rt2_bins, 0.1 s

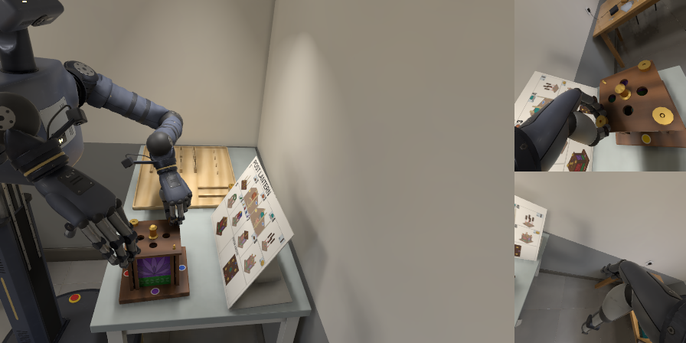R 399 -420 418, 0 0 -100, 97 -26 0, 96, tips 15 -12 123, 21 106 124, 4 106 125, -13 107 122, -28 104 102. L 424 -44 171, 0 1 -100, -62 79 0, 16, tips 18 -32 124, 23 -62 125, 7 -64 125, -10 -40 62, -21 -40 56. Base. Camera 615 -836 817, 5 87 -50, 99 1 11

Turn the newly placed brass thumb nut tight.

0 128 128 128 128 128 128 0 128 128 128 128 128 128 128 128 128 128 128 128 128 128 128 128 128 128 128 128 91 252 128 128 128 128 128 128 128 128 128 128 128 127 128 128 128 128 128 128
